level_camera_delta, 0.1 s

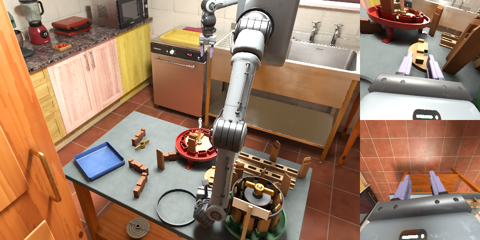R 168 629 1601, 0 100 0, 95 0 -32, 48. L 138 899 799, 22 24 95, 97 0 -22, 38. Base. Camera 1731, 0 58 82, 100 0 0

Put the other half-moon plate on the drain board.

R500500500 L500498500 B500500500
